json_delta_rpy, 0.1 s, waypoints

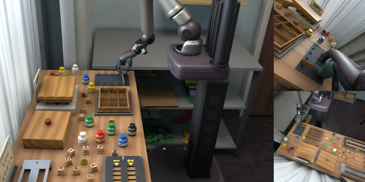R 370 -135 853, 7 0 -100, 100 4 7, 11, tips 14 34 124, 23 60 125, 6 60 125, -10 40 66, -21 39 59. Base. Camera 465 1538 1693, -9 -86 -50, -100 8 5

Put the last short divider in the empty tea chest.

{"arm": {"position": {"x": 1.5, "y": 0.7, "z": -6.9}, "rotation": {"roll": 0.2, "pitch": -0.1, "yaw": 0.5}, "grip": 0.12, "thumb": {"thumb_x": 0.0, "thumb_y": -0.2, "thumb_z": 0.0}, "index": {"index_x": 0.0, "index_y": -0.1, "index_z": 0.0}, "middle": {"middle_x": 0.0, "middle_y": -0.1, "middle_z": 0.0}, "ring": {"ring_x": -0.1, "ring_y": 0.1, "ring_z": -0.6}, "little": {"little_x": 0.2, "little_y": 0.0, "little_z": 0.1}}, "base": {"forward": 0.2, "left": -0.1, "turn_left": 0.0}}
